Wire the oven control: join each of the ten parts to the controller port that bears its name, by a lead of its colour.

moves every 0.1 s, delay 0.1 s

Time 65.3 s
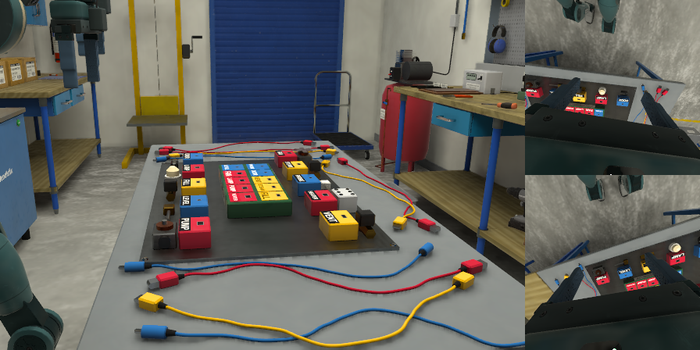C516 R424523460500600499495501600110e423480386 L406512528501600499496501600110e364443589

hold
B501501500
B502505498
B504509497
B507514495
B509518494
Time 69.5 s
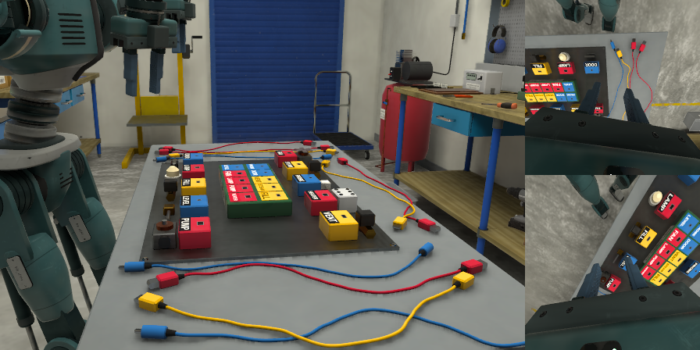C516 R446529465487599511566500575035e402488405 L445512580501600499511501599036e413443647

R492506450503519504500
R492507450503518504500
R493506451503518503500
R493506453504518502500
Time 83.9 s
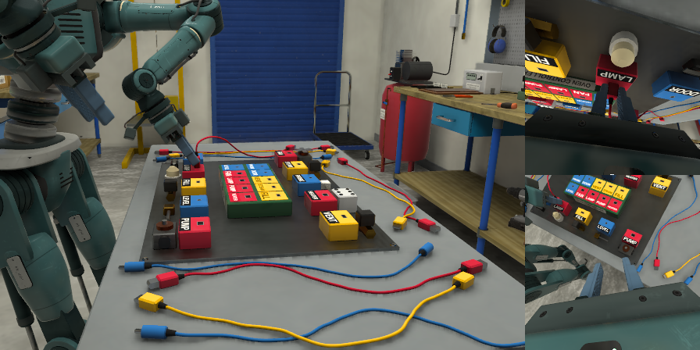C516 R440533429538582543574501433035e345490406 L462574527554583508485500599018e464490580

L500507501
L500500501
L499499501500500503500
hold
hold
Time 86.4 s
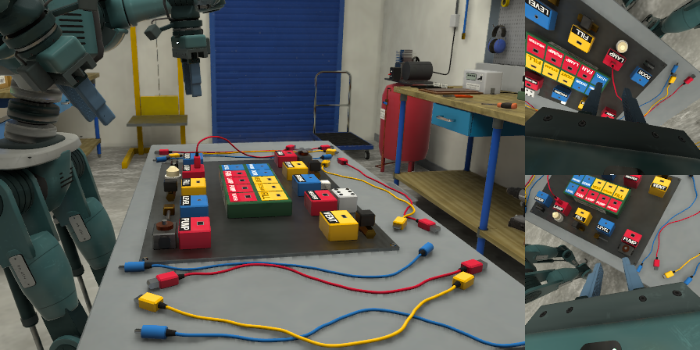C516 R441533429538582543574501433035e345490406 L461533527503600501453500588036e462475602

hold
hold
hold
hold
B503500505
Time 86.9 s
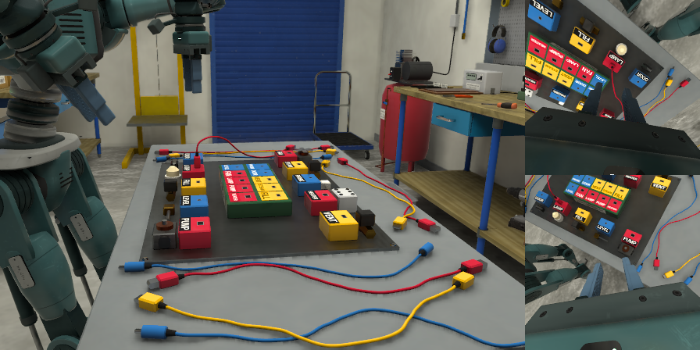C516 R441533429538582543574501433035e345490406 L461533527503600501453500588036e462475602

B511501518
B521503536
L503501501 B530505550
B534506557
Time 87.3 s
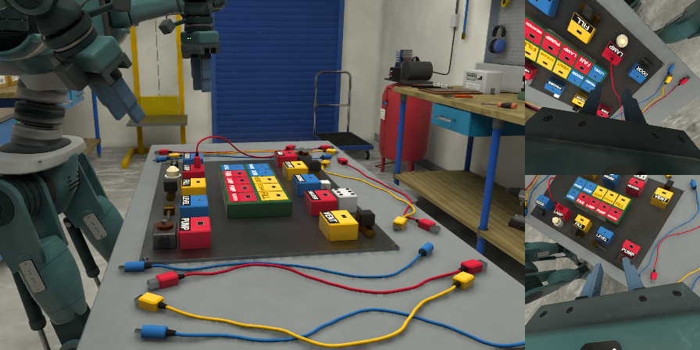C516 R459533437534582547581501441035e366490405 L470533537503600502444500583036e464475611

B534506557
B529505549
B521503535
B509502517
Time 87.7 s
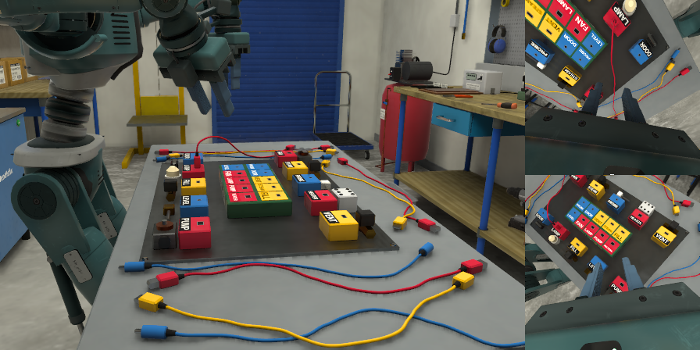C516 R487534453526582551589501454035e399490407 L482533553502600502432500574036e465475626

hold
hold
hold
hold
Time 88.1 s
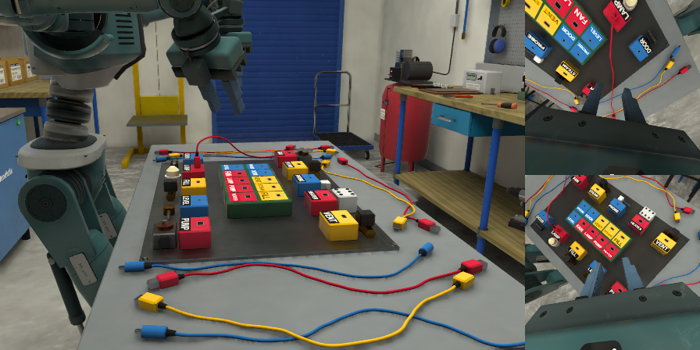C516 R486533453526582551589501454035e400490408 L482532554502600502432500573036e464475626

hold
hold
hold
R500504500e500504500 L500504500e500504500
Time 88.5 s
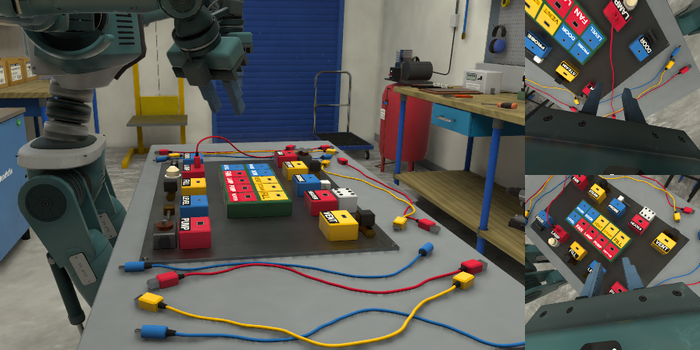C516 R487533454526582551589501454035e400490408 L482533554502600502432500573036e464475626

R500511500e500511500 L500511500e500511500
R500519500e500518500 L500519500e500518500
R500524500e500521500 L500524500e500522500
R500526500e500522500 L500526500e501524500
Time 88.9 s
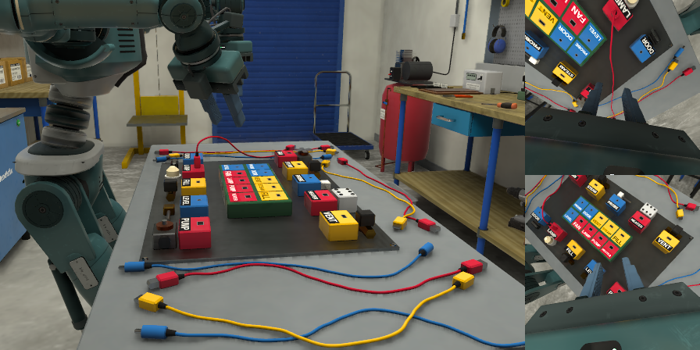C516 R487541454526582551589501454035e400497408 L482540554502600502432500573036e464482626

R500521500e500518500 L500521500e500520500
R500518500e500518500 L500518500e500519500
R500516500e500520500 L500516500e500518500
R500509500e500516500 L500510500e499513500
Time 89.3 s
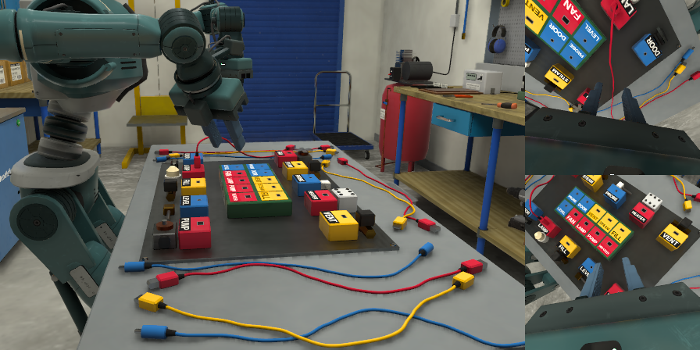C516 R487550454526582551589501454035e400506408 L482549554502600502432500573036e464491626

hold
hold
hold
hold
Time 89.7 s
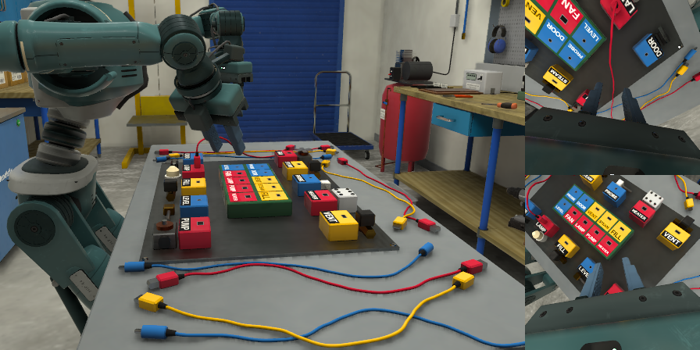C516 R487551454526582551589501454035e400507408 L482550554502600502432500573036e464492626

R501501502 L500500502500499500500
R504501516501500499500 L497499510498493502500
R507501533503501499500 L495498519496486504500
R510501545503501499500 L493497527495483504500
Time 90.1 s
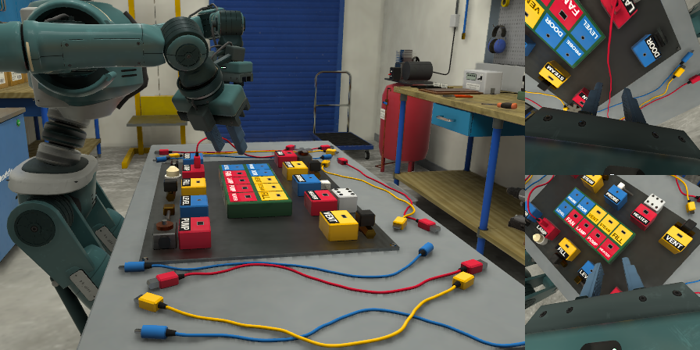C516 R488551461527581553589501454035e403507407 L481549558499600499424500565036e462493632

R511501551503501498500 L492496531495483504500
R511502553503501498500 L491496533495483504500
R511503553503501498500 L491497535495483503500
R512503553503500498500 L490497536494483503500
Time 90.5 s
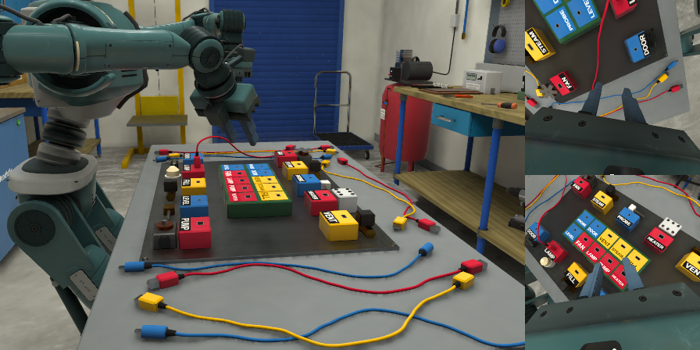C516 R493552484530578556588500452035e418508407 L477548573496599490410500543036e451496648

R512503553504500498500 L490496536494483503500
R512503553504501498500 L491496535494483502500e462503532
R511504553503501498500e551505516 L491496535494483502500
R511505553503501499500e551505521 L491496536494483501500
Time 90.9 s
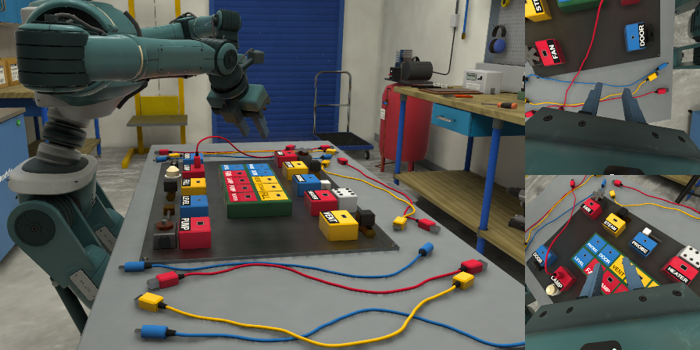C516 R499554507532574559588500452035e440510413 L473546589496598479402500518036e434498663

R512504553504501499500e550505526 L491496536494483501500
R512505553504501498500 L491496535494484501500
R512505552503502498500 L491496535494484500500
R511505552503502498500 L491496536494483500500
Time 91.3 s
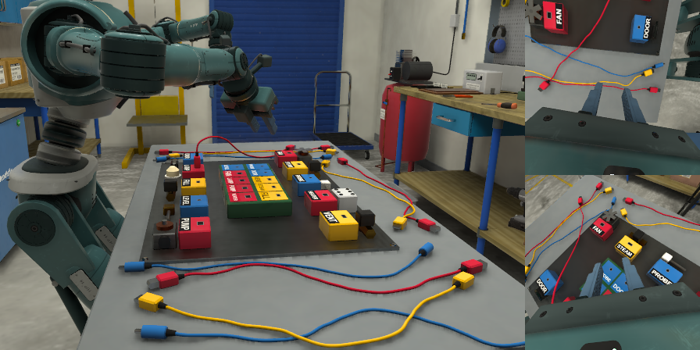C516 R504556531535570562587500451035e462514426 L469544605503595469400500492036e413502673

R512506552503501498500 L491496536494483499500
R512507552503501498500e534511543 L491496536494483499500
R512507552503501498500 L491496536495483499500
R512506552503501498500 L491496536495483498500
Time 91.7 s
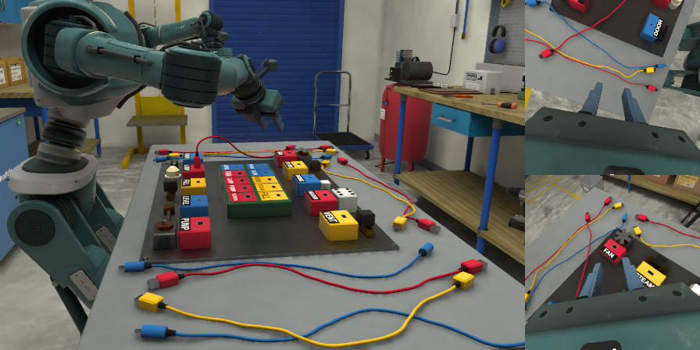C516 R509558555537566565587500450035e477519445 L465542621513592463406500466036e392506675

R512507552503501499500 L491496535494483498500
R513508551503501498500 L491496536494483497500
R513509551503502498500e512513547 L491496536495483497500
R513510551503502498500e509511549 L492497533496483497500
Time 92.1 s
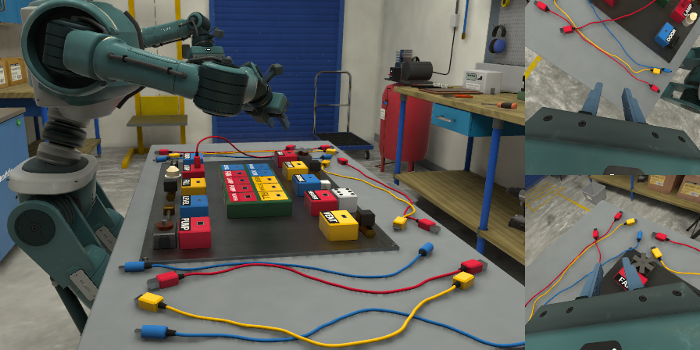C516 R514562578540562567586500449035e484526467 L461540637528587460418500443036e373510673

R513511551503501498500e504514548 L493497530496483496500
R513513550503501498500e500513548 L494497526495483495500e473510490
R512513549503501498500e497511549 L495497521496485496500
R512515546503501498500e494511547 L497499512498491498500
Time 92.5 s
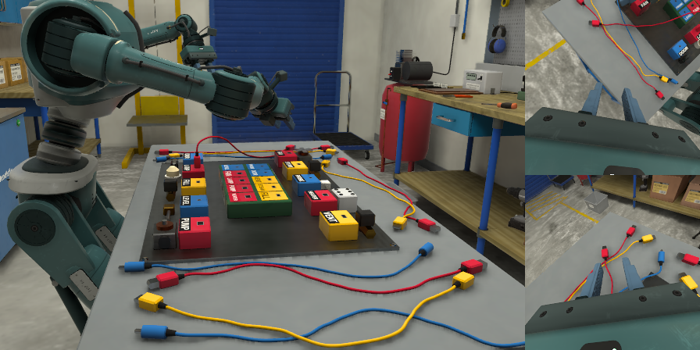C516 R519567601542558570586500448035e485531489 L458539649543582463435500424036e362513668

R512517541503501498500 L499500504
R509519531503501499500 L500500500500499500500
R506518520503502498500
R504512508
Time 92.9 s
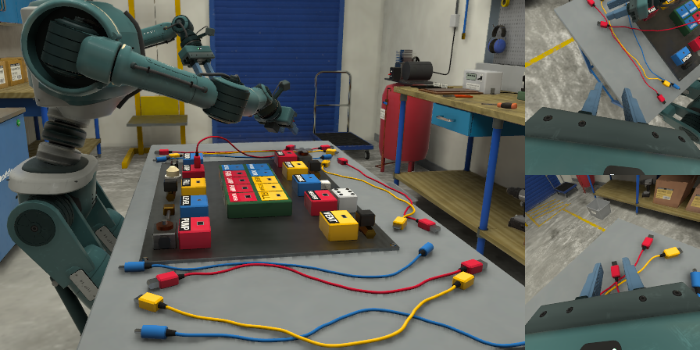C516 R522574616544553572585500447035e480536505 L457539650545582464437500422036e360514668

hold
hold
hold
hold
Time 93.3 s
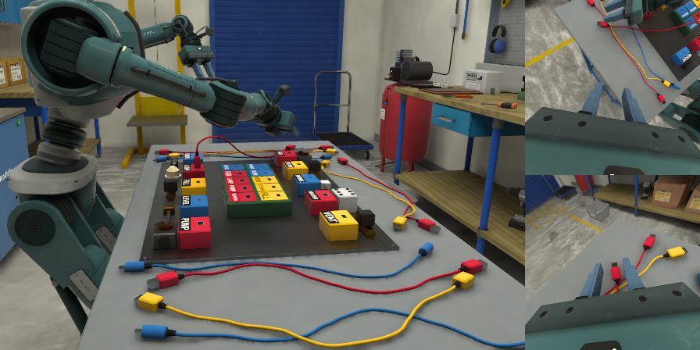C516 R523575617545553572585500447035e480537505 L457539650544582464437500422036e360514668

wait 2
R501513502500500500494
R502526504
R501527503
R500520501
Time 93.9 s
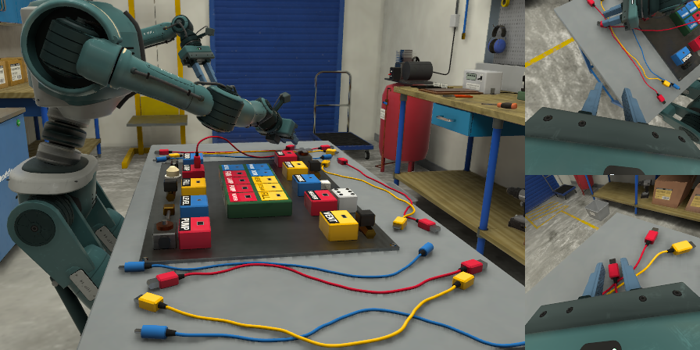C516 R523583618545553572585500447029e477541508 L457539650544582464437500422036e360514668

R500513500
R501507500
hold
hold
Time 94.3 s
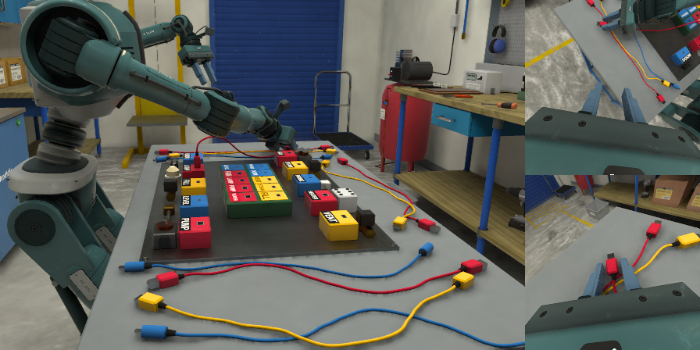C516 R523586618546552572585499447029e476543508 L457539650544582464437500422036e360514668

R501506499499500501471
hold
hold
hold
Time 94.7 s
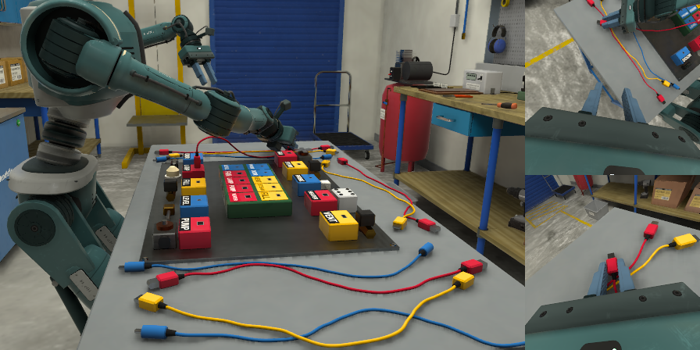C516 R524586617546552572585499447018e476543508 L457539650544582464437500422036e360514668

hold
hold
R496492501495502505500
R495477499490505508500e511471507
R496461492489507508500
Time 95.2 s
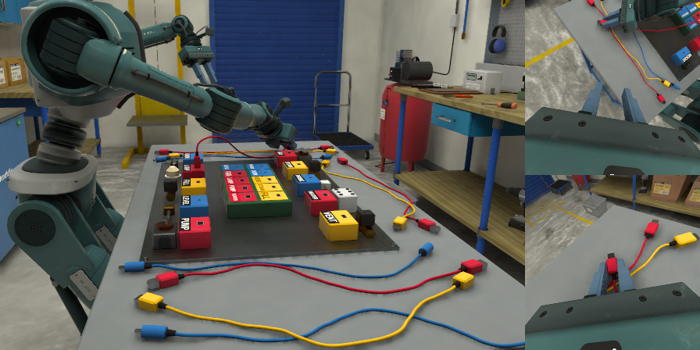C516 R523581617545560566582500443018e479537510 L457539650544582464437500422036e360514668

R494456483489508509500
R493457475489507509500
R492460469489507509500
R491465464489507509500
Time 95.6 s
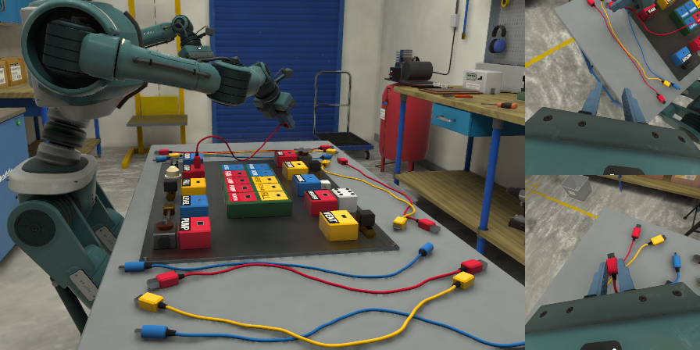C516 R520563607543575550575500434018e484523506 L457539650544582464437500422036e360514668

R489468460490507509500
R488472457490508510500
R488476455490508510500
R488480453491508510500
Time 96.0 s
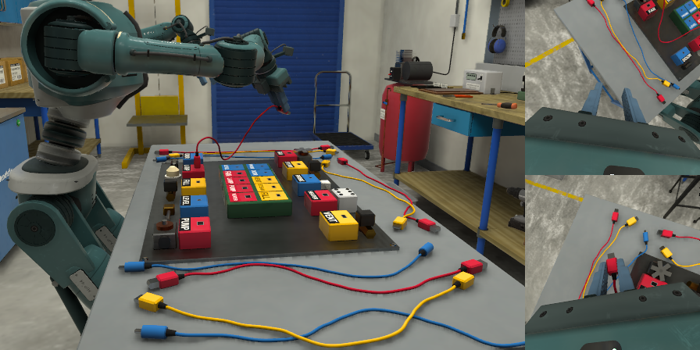C516 R515550589537587533567500426018e487514497 L457539650544582464437500422036e360514668

R488482452491508511500
R487485451491507511500
R487487451491507511500
R487489450492508512500
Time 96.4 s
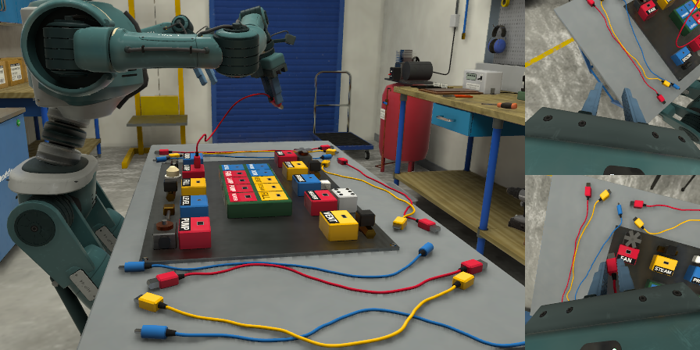C516 R509544567525595518558500419018e488509485 L457539650544582464437500422036e360514668

R486491449492508512500
R486494449492508512500e497489468
R487496449493508512500e494481463
R486498449493508512500e491480460
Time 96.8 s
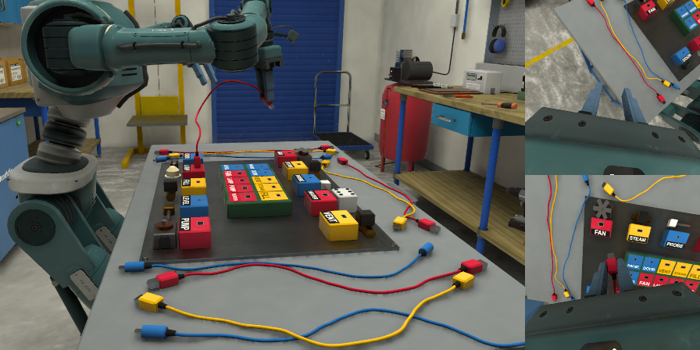C516 R503541545509599505548500412018e487504471 L457539650544582464437500422036e360514668

R486500449494508513500e489484462
R486503449494507513500e487489462
R486507449494507513500e486498463
R487511450495508513500e484500464
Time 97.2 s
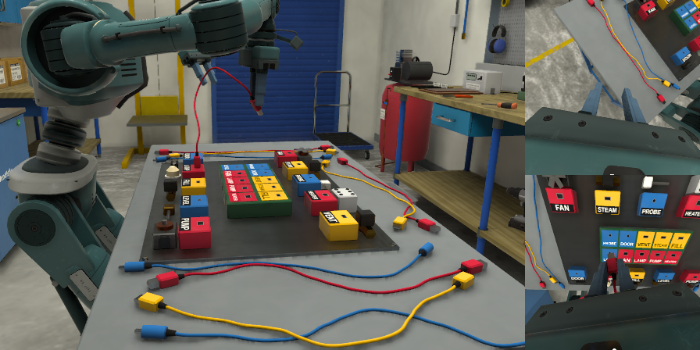C516 R497541526492600497539500408018e483499458 L457539650544582464437500422036e360514668

R487517453495508513500e483501466
R488526459495508513500e486508474
R490534466496507513500
R494538478496507513500
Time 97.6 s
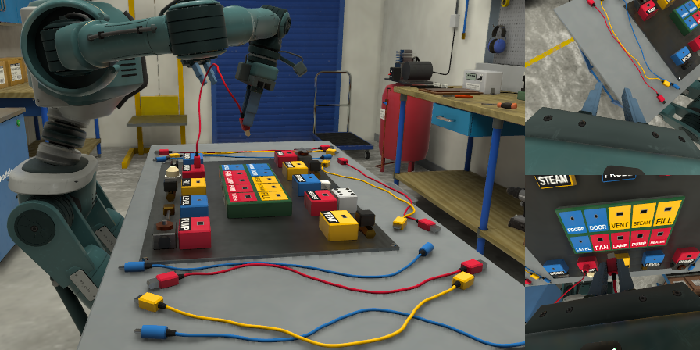C516 R491553504469595492526501404018e475503442 L457539650544582464437500422036e360514668

R497537489496508513500
R499531497497507513500
R500522499498507512500
R500512500499504507500
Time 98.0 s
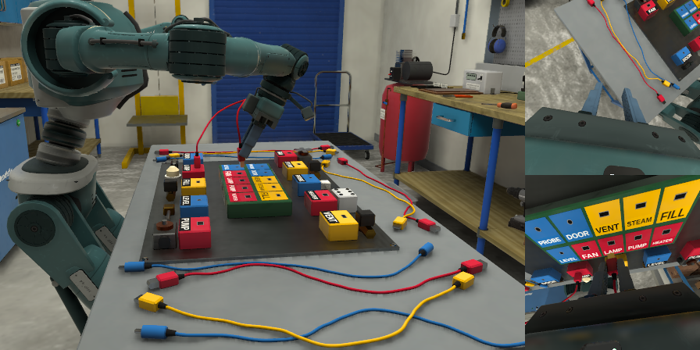C516 R490566501450586492515500401018e477511444 L457539650544582464437500422036e360514668

hold
hold
hold
hold
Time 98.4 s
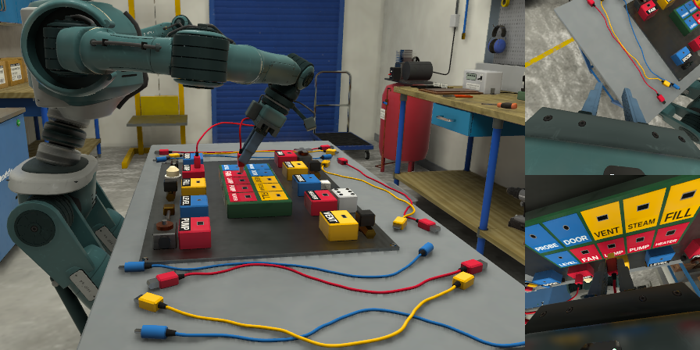C516 R490567501449585493514500401018e477511444 L457539650544582464437500422036e360514668

hold
hold
hold
R501505499499501500500
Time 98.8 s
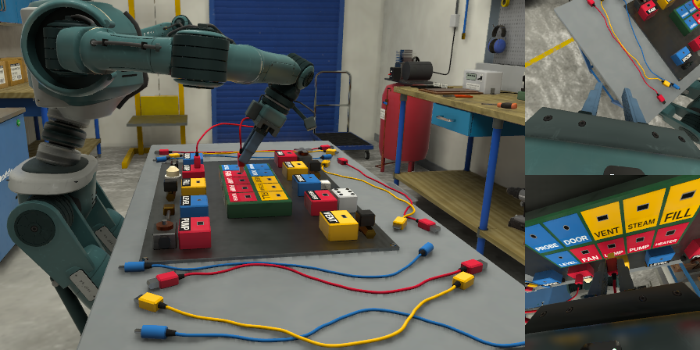C516 R490567501449586493514500401018e477511444 L457539650544582464437500422036e360514668

R502510497
R502511498
R501509499
R500511500
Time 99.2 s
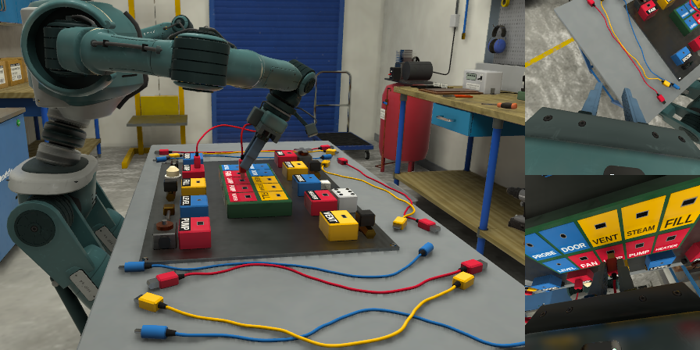C516 R491571501449585492514499401018e477513444 L457539650544582464437500422036e360514668

R499513501
R501509500
R501504500
hold
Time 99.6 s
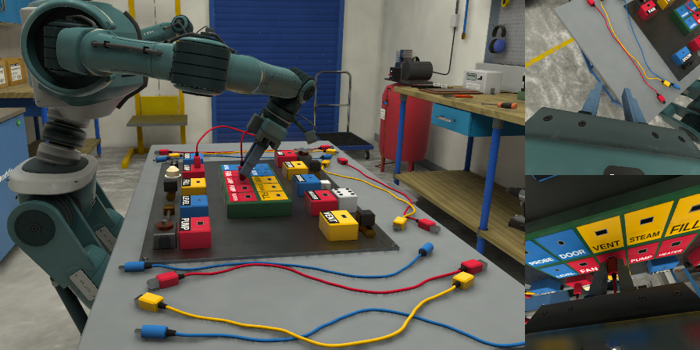C516 R490574501448585492514499401018e477514445 L457539650544582464437500422036e360514668

hold
hold
hold
R501510500
R501517500
